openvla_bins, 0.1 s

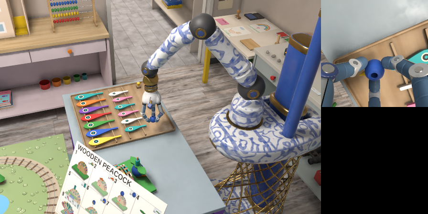R -35 53 1622, 4 87 49, -84 -24 49, 26, tips 0 -20 146, 17 10 147, -20 11 146. Base. Camera 1140, 2 -78 -62

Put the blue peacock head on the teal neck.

123 136 106 124 123 123 19 128 128 128 128 128 128 128 128 128 128 128 128
